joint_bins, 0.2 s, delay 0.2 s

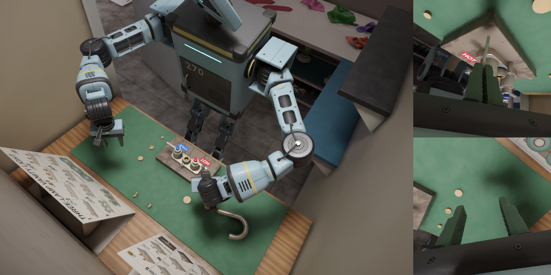R joints 94 26 -83 83 82 -92 11, 526 -130 198, 0 0 -100, 71 -70 0, 50. L joints 97 47 -108 87 127 -78 -110, 403 228 127, -48 -41 -78, 65 -76 0, 3. Torso joints 497. Base. Camera 812 447 1058, -51 -28 -81, -57 82 7

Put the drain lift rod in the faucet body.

127 128 127 127 128 129 127 116 114 117 138 120 150 132 130 0 129 128 128 128
